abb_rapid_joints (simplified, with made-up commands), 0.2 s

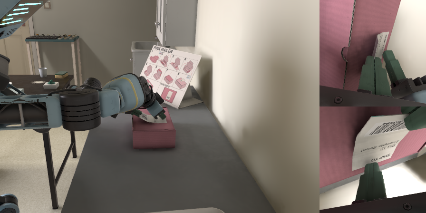R joints 129 30 -99 77 72 -44 61, 752 -129 97, 64 29 -71, -6 94 32, 0. L joints 78 -11 -38 89 -5 -74 -66, 667 -81 103, 82 -28 -50, 46 -18 87, 0. Torso joints 280. Base. Camera 267 -1084 538, 42 84 -35, 90 -44 2
T_ROB_R: MoveAbsJ [129.1,29.8,-98.9,77.1,72.1,-44.3,60.8], v10, fine, tool0;
T_ROB_R: g_MoveTo 0.0;
T_ROB_L: MoveAbsJ [78.4,-11.0,-38.3,89.5,-4.7,-74.4,-65.5], v10, fine, tool0;
T_ROB_L: g_MoveTo 0.0;
Set_torso [280.3];
Set_base [0.0,0.0,0.0];

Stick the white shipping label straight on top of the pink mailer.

T_ROB_R: MoveAbsJ [127.5,29.3,-99.1,76.6,70.6,-43.2,61.5], v80, fine, tool0;
T_ROB_L: MoveAbsJ [78.7,-11.0,-38.1,89.1,-4.2,-74.8,-65.6], v10, fine, tool0;
T_ROB_L: g_MoveTo 0.5;
Set_base [0.1,0.1,0.0];
